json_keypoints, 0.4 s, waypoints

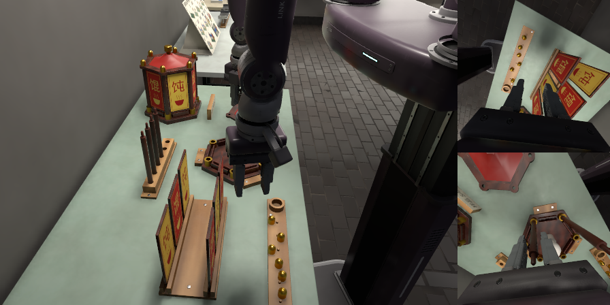R 292 -318 159, 1 0 -100, -69 72 -1, 30. L 375 139 230, 1 0 -100, 100 -4 1, 40. Base. Camera 510 582 646, -16 -79 -59, -98 19 1
{"right": {"points": [291.3, -318.0, 278.5, 309.7, -336.4, 158.8, 275.1, -300.5, 158.3]}, "left": {"points": [374.6, 139.5, 349.7, 405.3, 138.3, 229.9, 345.5, 140.5, 229.5]}, "base": [0.0, 0.0, 0.000]}

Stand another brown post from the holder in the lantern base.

{"right": {"points": [294.8, -317.4, 334.5, 317.4, -339.9, 214.7, 274.6, -295.2, 214.2]}, "left": {"points": [374.6, 140.1, 349.7, 405.2, 138.8, 229.9, 345.4, 141.0, 229.5]}, "base": [0.1, 0.2, 0.000]}
